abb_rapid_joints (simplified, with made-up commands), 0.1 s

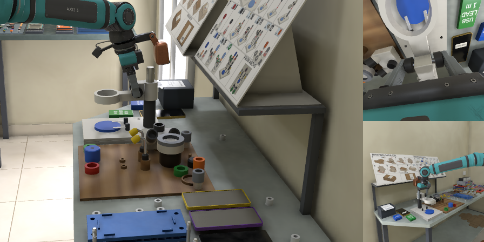R joints -21 5 96 -9 68 42, 718 216 143, 22 -7 -97, 32 95 1, 78. Camera 51 -1216 637, 47 81 -35, 87 -49 4
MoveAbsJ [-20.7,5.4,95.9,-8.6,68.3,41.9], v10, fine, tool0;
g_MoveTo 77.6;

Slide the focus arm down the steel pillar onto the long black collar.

MoveAbsJ [-20.8,5.4,96.0,-8.7,68.3,41.9], v10, fine, tool0;
g_MoveTo 88.6;
